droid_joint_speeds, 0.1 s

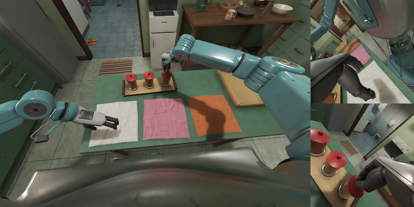R joints 78 30 -80 87 47 -62 47, 608 -117 919, 1 0 -100, 97 24 1, 3, tips 15 36 125, 21 51 124, 5 57 126. L joints 42 74 -56 135 90 -56 -41, 298 200 903, 1 0 -100, 0 100 0, 75, tips 15 -1 124, 21 -91 125, 4 -91 125. Torso joints 308. Base. Camera 135 -7 1348, 51 -5 -86, -10 -100 0

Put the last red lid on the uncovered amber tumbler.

[0.00, 0.00, 0.00, 0.00, 0.00, 0.00, 0.00, 0.99, 0.010, -0.010, 0.010, 0.000, 0.000, 0.000, -0.008, 0.021, 0.010, 0.00, 0.00, 0.00, 0.00, 0.00, 0.00, 0.00, 0.22, 0.000, 0.000, 0.000, 0.000, 0.000, 0.000, 0.000, 0.000, 0.000, 0.000, 0.000, 0.000, 0.00]
